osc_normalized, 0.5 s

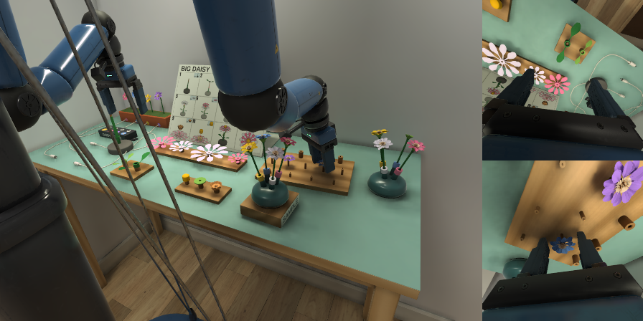R 512 -245 44, 19 -16 -97, 64 76 0, 50. L 330 292 211, 10 3 -99, -29 96 0, 94. Base. Camera -201 -403 455, 75 45 -48, 48 -87 -7

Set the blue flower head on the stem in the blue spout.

[0.003, 0.000, -0.002, 0.000, 0.000, 0.000, 0.15, 0.000, 0.000, 0.000, 0.000, 0.000, 0.000, -1.00, 0.000, 0.000, 0.000]
